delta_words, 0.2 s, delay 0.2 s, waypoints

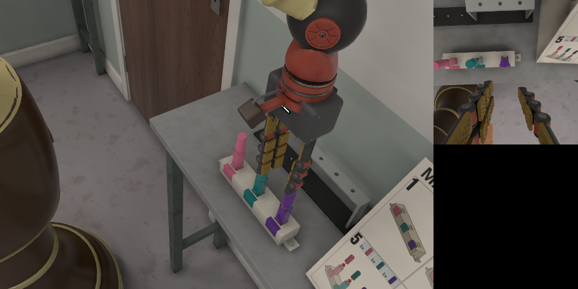R 135 515 393, 1 100 0, 54 -1 -84, 40. Base. Camera 729, 5 76 65, 100 -7 0

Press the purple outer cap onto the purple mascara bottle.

R left 24 up 30 near 16 tipleft 1 open 50 B500500500
